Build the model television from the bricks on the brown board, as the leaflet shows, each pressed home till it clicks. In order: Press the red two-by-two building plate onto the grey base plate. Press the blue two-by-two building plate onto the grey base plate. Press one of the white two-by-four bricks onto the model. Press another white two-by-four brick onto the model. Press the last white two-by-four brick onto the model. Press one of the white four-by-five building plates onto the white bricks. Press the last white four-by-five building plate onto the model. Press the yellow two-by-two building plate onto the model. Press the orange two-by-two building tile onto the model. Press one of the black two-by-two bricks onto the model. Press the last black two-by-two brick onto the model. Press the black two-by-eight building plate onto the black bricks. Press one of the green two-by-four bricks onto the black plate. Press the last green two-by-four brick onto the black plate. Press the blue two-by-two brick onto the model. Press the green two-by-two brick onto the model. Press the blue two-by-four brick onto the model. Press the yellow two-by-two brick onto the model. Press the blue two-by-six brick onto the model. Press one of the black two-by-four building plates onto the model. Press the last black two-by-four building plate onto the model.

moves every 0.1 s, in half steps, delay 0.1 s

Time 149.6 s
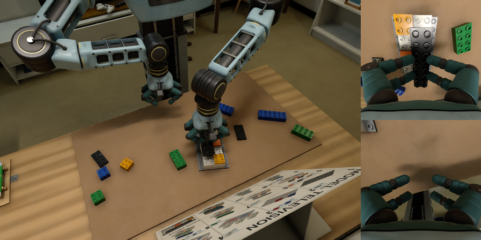C549 R479650401500600500400500491036t519474610i519526610m481526610r481475610e407580382 L515653362500600500400500491016t519515608i519483609m481483609r481518609e558576421

L497504503t500497498i500509494m500510494r500490494
L498504504t500499499i500506496m500506496r500493496
L499504502t500500499i500504497m500504497r500495497
L501504503
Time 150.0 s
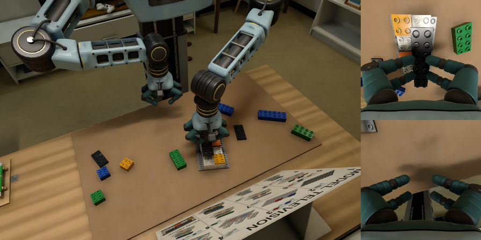C549 R479650401500600500400500491036t519474610i519526610m481526610r481475610e407580382 L514654362500600500400500491016t519515608i519483609m481483609r481518609e558576421

L501506503
L501506503
L501508503
L501512503
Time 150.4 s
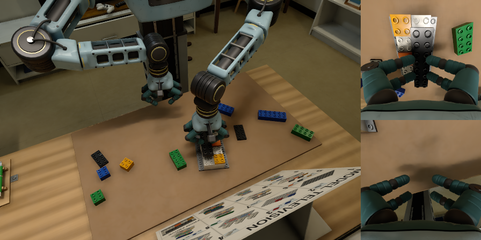C549 R479650401500600500400500491036t519474610i519526610m481526610r481475610e407580382 L514654361500600500400500492017t519516608i519483609m481483609r481519609e557577421

L501514503
L501518503
L503522503
L503526503
